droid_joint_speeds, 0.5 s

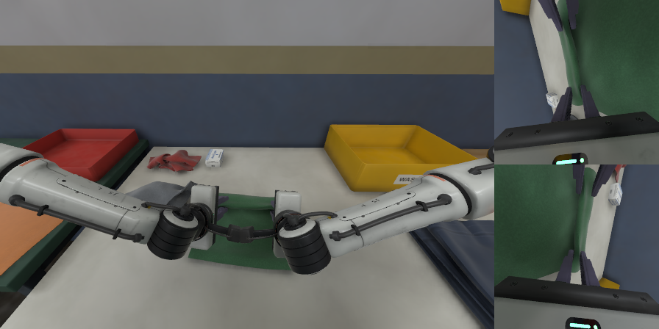R joints 95 26 -114 125 28 -84 25, 515 -80 37, 80 1 -61, 60 -6 79, 17. L joints 105 28 -125 124 25 -65 24, 532 71 36, 78 -17 -60, -60 7 -79, 23. Torso joints 282. Base. Head 0 36. Camera 158 0 447, 81 0 -58, 0 -100 0

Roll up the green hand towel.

[0.22, 0.11, 0.25, -0.17, 0.82, 0.27, -0.43, 0.76, 0.31, 0.00, 0.11, -0.22, 1.03, 0.34, -0.59, 0.76, 0.000, 0.000, 0.000, 0.000, 0.00, 0.00]
